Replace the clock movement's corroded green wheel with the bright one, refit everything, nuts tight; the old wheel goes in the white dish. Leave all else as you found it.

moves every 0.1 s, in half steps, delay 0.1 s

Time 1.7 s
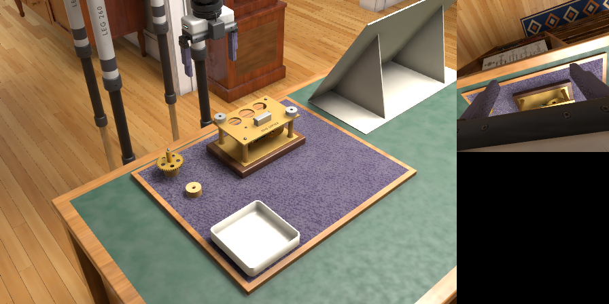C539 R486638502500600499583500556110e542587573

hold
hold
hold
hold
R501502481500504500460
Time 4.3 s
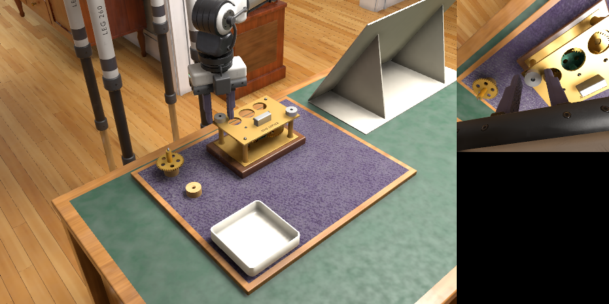C539 R491649464500600500596500528036e536593543

hold
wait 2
R500500500499500502464
hold
hold
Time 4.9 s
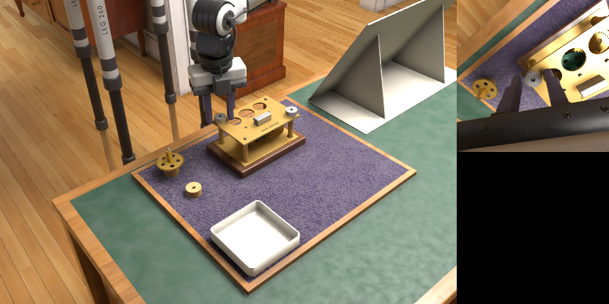C539 R491649464500600500596500528036e536593543

hold
hold
hold
hold
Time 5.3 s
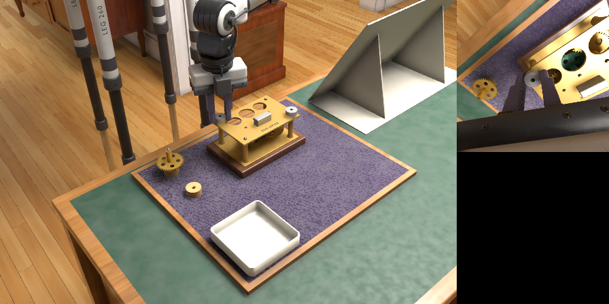C539 R491649464500600499596500528023e536593543

hold
R500500500500476500500
R500500500500432500500
R500500500500398500500
R500500500500386500500
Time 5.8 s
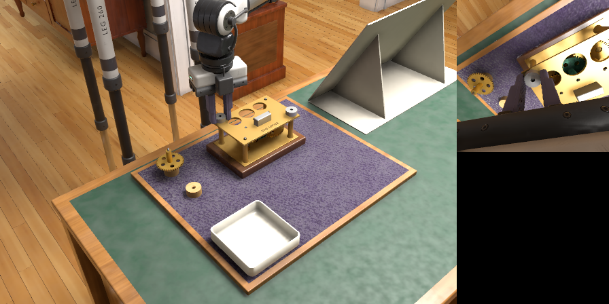C539 R491649464500600499592501539023e536593543

R500500500500384500500e500500500
R500500500500382500500
R498500499502382501500
R498500499502384501500
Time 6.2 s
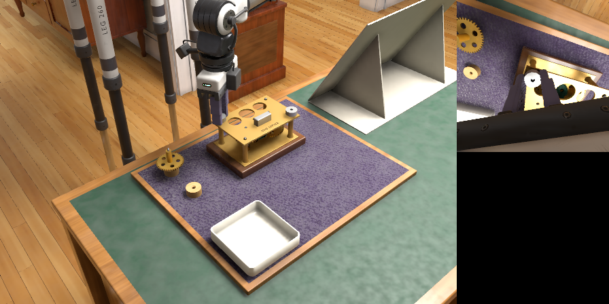C539 R492649464500600499525501597023e536592543

R498500499502384501500
R498500499502384501500
R498500499502384501500
R499500497500384500500
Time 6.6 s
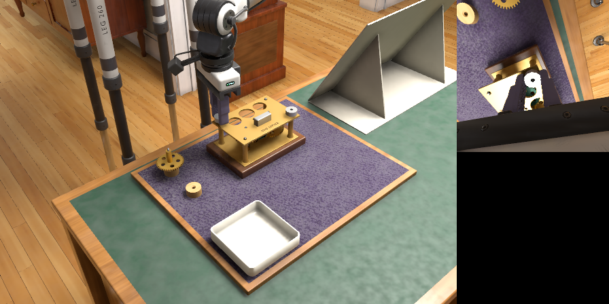C539 R492649464500600499454501589023e536590543

R499500497500384500500e500496500
R499500497500384500500
R501500498500384500500
R501500498500382500500
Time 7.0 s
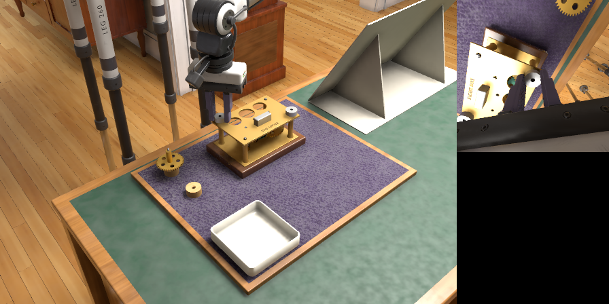C539 R491649464500600499401500516023e536588543

R501500498500382500500
R501500498500384500500
R501500498500384500500
R501500498500384500500
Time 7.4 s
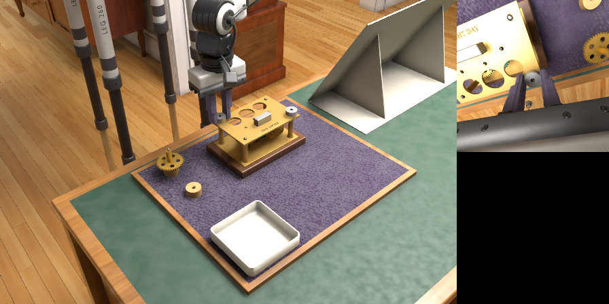C539 R491649464500600499422500438023e536585543

R501500498500384500500
R501500498500382500500
R501500498500382500500e497488501
R503500499500384500500
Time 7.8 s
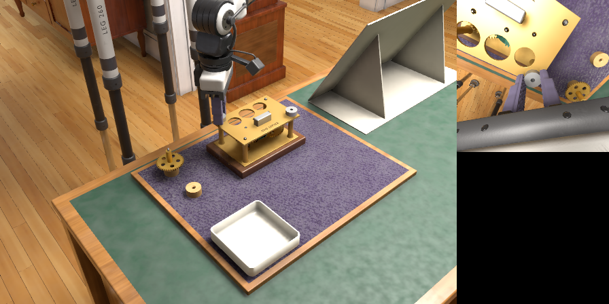C539 R491649464500600499494499400023e535581543

R502500501500408500500
R502500501500452500500
hold
hold
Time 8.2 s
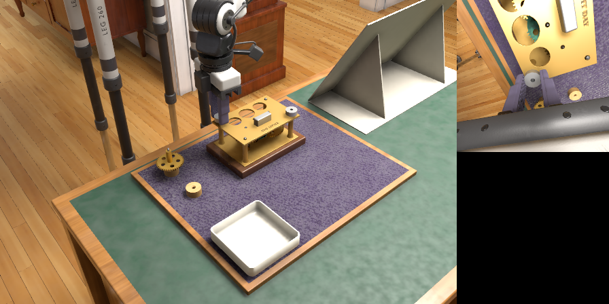C539 R491649464500600499552499415023e534579543

R502500501499500502510
R502500501499500502509
hold
hold
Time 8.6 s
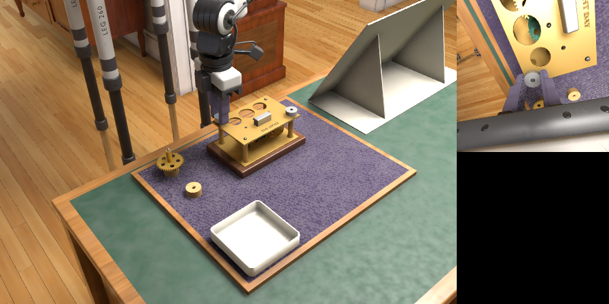C539 R491649464500600499554499416023e534579543

hold
hold
R498500499500508500500
R498500499500548500500
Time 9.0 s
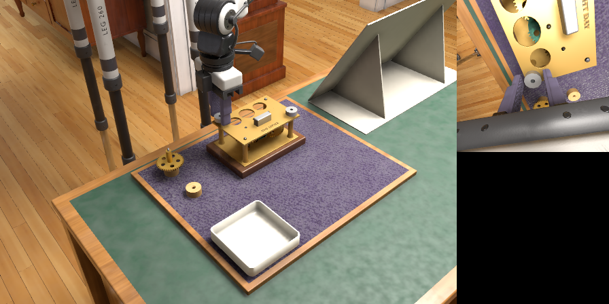C539 R492649464500600499554499416032e535579544

R500500500500590500500
R500500500500614500500
R500500500500618500500
R500500500498618499500
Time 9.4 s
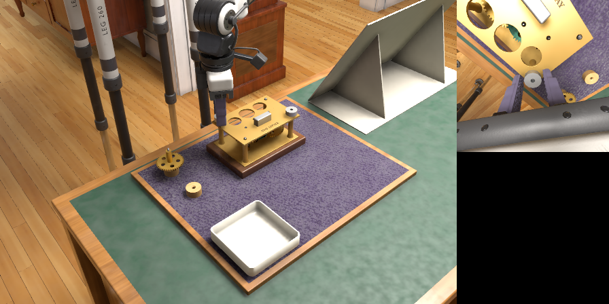C539 R491649464500600499514499401032e535581543

R500500500498618499500
R500500500498618499500
R500500500500618500500e503518499
R500500500500618500500
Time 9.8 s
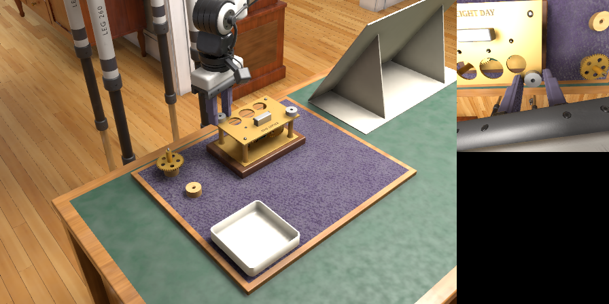C539 R491649464500600499428499431032e536584543

R500500500500618500500
R500500500500618500500
R500500500500618500500
R500502500500618500500
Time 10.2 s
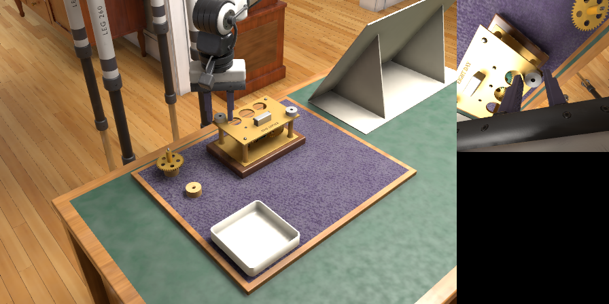C539 R491649464500600499400500498032e536587543

R500500500498618499500
R500500500500620500500
R500500500500618500500
R501500498500618500500
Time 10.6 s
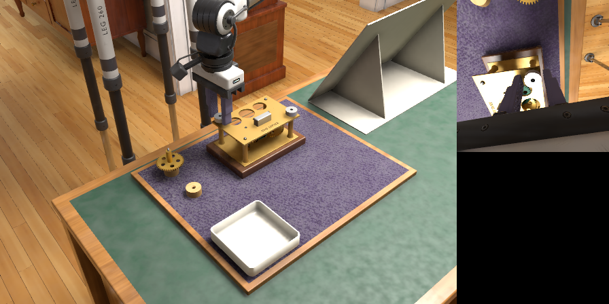C539 R491649464500600499440501580032e536589543

R500500500500618500500
R500500500500618500500e502516501
R498500499500618500500
R500500500500618500500
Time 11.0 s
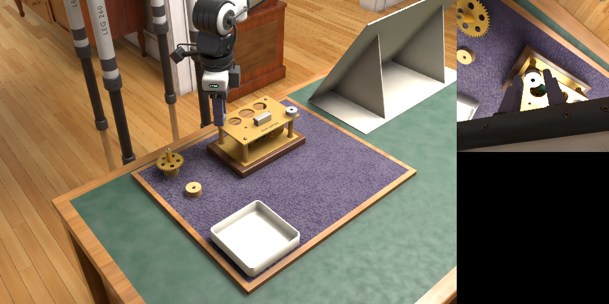C539 R492649464500600499510501600032e536591543

R500500500500618500500
R500500500500618500500
R500500500500618500500
R500500500500618500500
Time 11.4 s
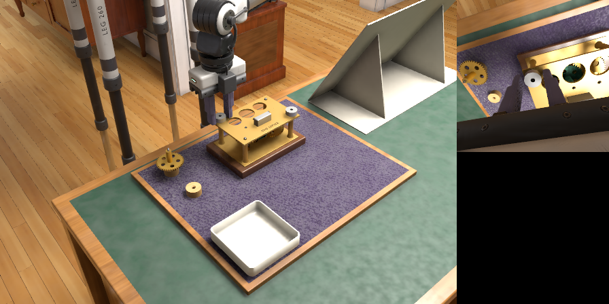C539 R491649464500600499581500559032e536593543

R500500500500612500500
R500500500500572500500
R500500500500528500500
hold
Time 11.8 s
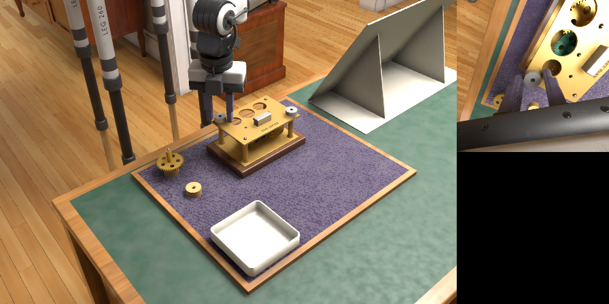C539 R491649464500600500598500480032e536594543

hold
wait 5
R499500502500500500468
hold
R500500500
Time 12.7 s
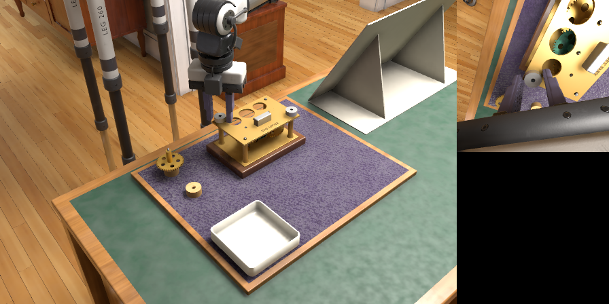C539 R491649464500600500598500478032e536594543

hold
hold
hold
R500500500500476500500
R500500500500430500500
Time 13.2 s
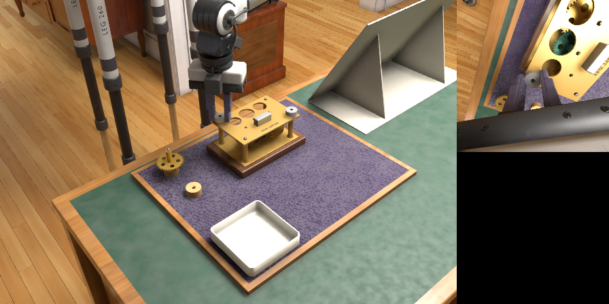C539 R491649464500600500598500479023e536594543

R500500500500396500500e500500500
R500500500500384500500
R500500500500382500500
R500500500500382500500
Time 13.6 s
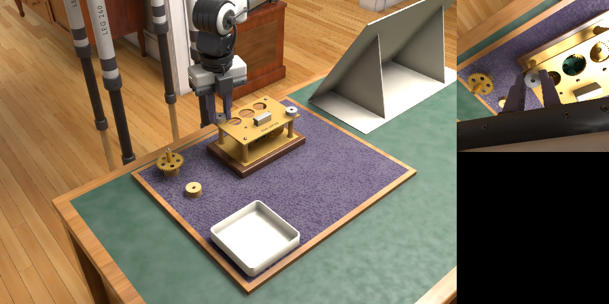C539 R491649464500600499592500540023e536593543

R500500500500382500500
R500500500500382500500
R500500500500380500500e501498503
R500500500500380500500
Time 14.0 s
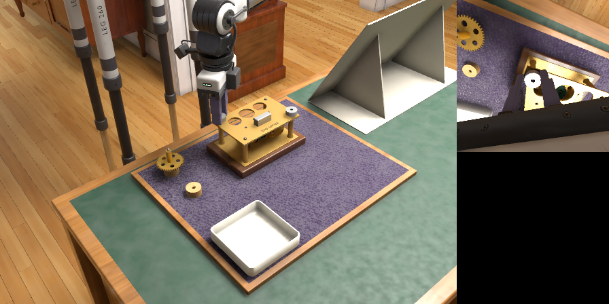C539 R491649464500600499521501598023e536591543

R502500501502382501500
R502500501502382501500
R502500501500382500500
R500500500500382500500
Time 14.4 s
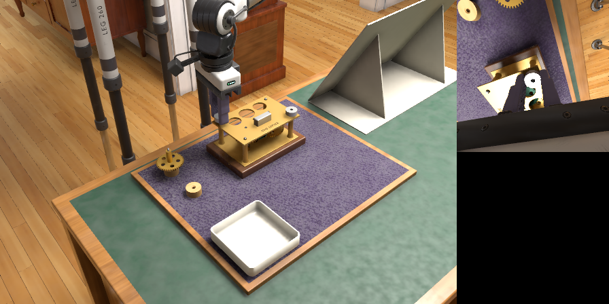C539 R491649464500600499449501586023e536590543

R500500500502382501500
R501500503502382501500e498492499
R501500503502382501500
R501500503502380501500
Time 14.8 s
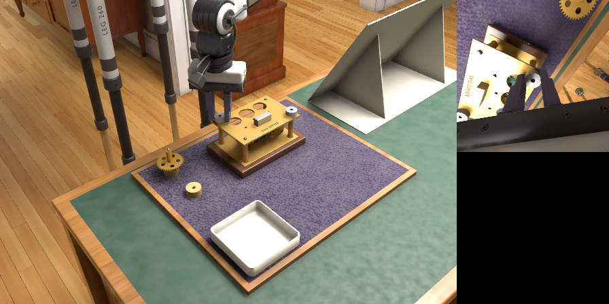C539 R491649464500600499400500509023e536587543

R499500502500380500500
R499500502502382501500e501494503
R499500502502382501500
R499500502500382500500
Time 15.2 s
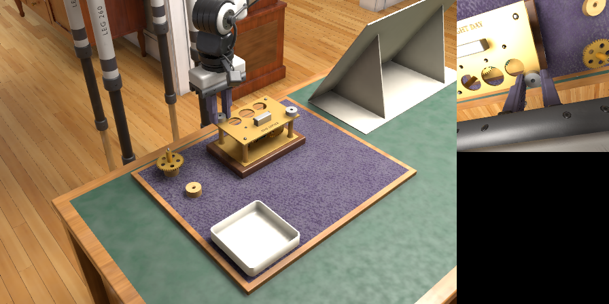C539 R491649464500600499427500431023e536585543

R499500502500382500500
R499500502502382501500
R499500502502382501500
R499500502500382500500
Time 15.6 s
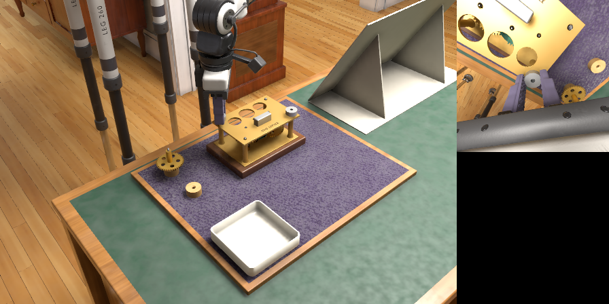C539 R491649464500600499493499400023e535582543

R499500502500406500500e498494499
R500500500500452500500
hold
hold
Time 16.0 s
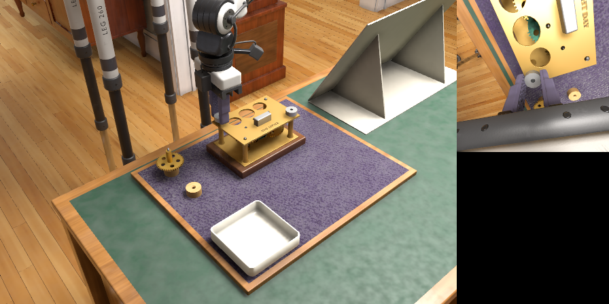C539 R491649464500600499553499415023e535580543

R500500500500500500510
R500500500500500500509
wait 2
R500500500500508500500
R500500500500546500500
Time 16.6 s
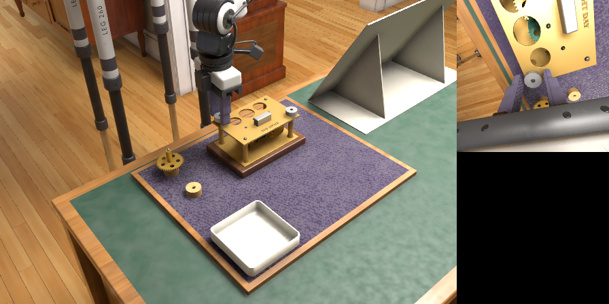C539 R491649464500600499553499415032e535580543

R500500500500590500500
R500500500500614500500
R500500500500618500500
R500500500500618500500
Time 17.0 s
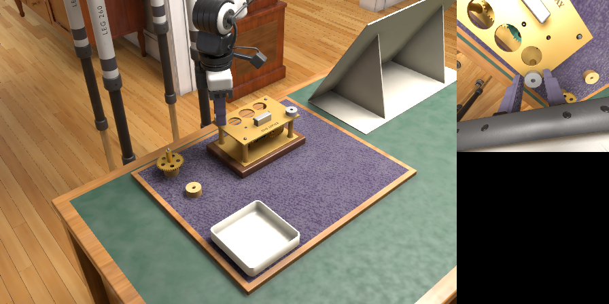C539 R491649464500600499503499400032e535582543

R500500500500618500500
R500500500500618500500
R500500500500618500500
R500500500499618502500
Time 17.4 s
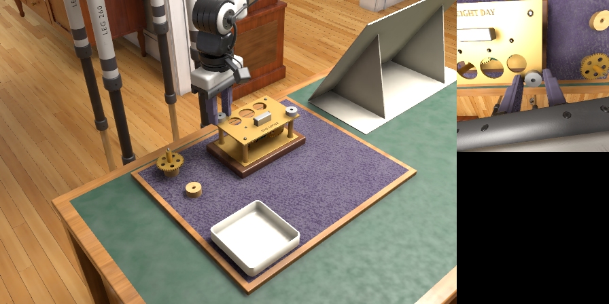C539 R491649464500600500428500431032e536585543

R500500500499618502500
R500500500498618499500
R500500500498618499500
R500500500500618500500
